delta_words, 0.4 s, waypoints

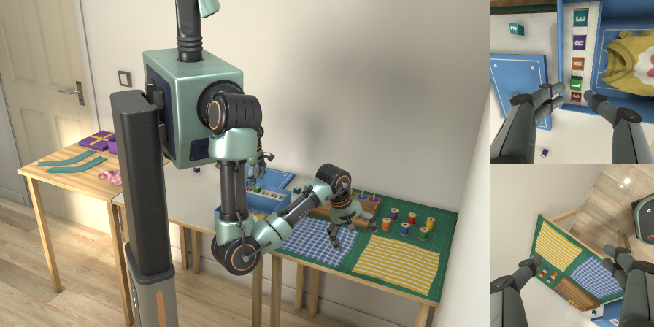R 319 770 1082, 38 91 18, -92 40 -5, 92, tips 0 -55 146, 12 54 147, -12 54 147. L 50 884 1663, 9 98 16, -47 19 -86, 27, tips 0 26 145, 12 -18 146, -12 -18 146. Base. Camera 1819, 0 44 90, 100 0 0

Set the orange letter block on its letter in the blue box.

R right 0 tipaway 0 open 1t500500500i500500500m500500500 L left 22 away 12 tipaway 0 open 14t500504500i500490500m500490500 B500500500
